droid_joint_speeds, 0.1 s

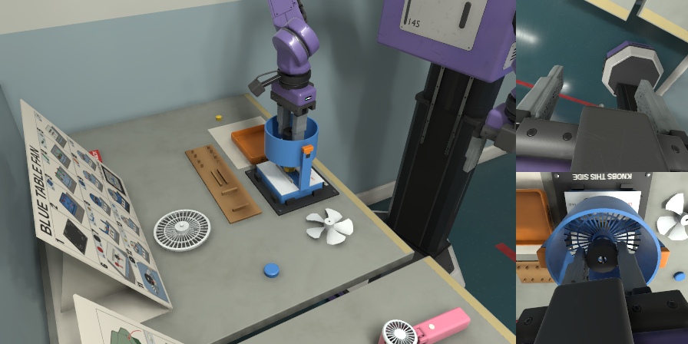R joints 102 22 68 86 -51 -88 -92, 533 -67 152, -1 0 -100, 5 100 0, 39. L joints 164 17 -9 123 -10 -46 16, 410 334 207, 0 0 -100, 0 -100 0, 94. Torso joints 784. Base. Camera 1108 516 668, -50 -61 -61, -77 63 0

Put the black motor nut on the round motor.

[0.00, 0.00, 0.00, -0.01, 0.00, 0.00, -0.01, 0.70, -0.01, 0.00, 0.01, -0.01, 0.00, 0.00, 0.00, 0.00, 0.000, 0.000, 0.000, 0.00]
